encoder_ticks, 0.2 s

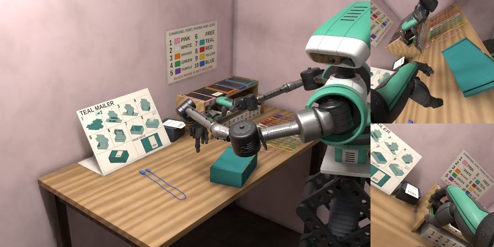R joints 69 57 -84 106 -3 -64 94, 621 -264 149, 55 -15 -82, 79 -24 57, 33, tips 15 23 125, 24 70 126, 6 71 125, -10 40 66, -22 39 60. L joints 77 27 -70 66 101 -74 -53, 558 60 140, -7 2 -100, -7 100 2, 75, tips 16 -2 125, 24 -92 126, 7 -92 125, -10 -40 66, -21 -40 59. Torso joints 278. Base. Camera -65 1610 921, 38 -84 -38, -92 -40 -2
2835,2697,1096,3255,2018,1318,3121,33,15,23,125,24,70,126,6,71,125,-10,40,66,-22,39,60,2926,2359,1250,2798,3203,1205,1447,75,16,-2,125,24,-92,126,7,-92,125,-10,-40,66,-21,-40,59,278,0,0,2048

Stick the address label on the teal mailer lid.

2835,2698,1096,3256,2019,1318,3121,33,15,22,125,24,71,125,6,71,125,-10,40,65,-21,39,60,2926,2359,1250,2800,3203,1205,1448,75,16,-2,125,24,-92,126,7,-92,125,-10,-40,66,-21,-40,59,278,26,17,2041
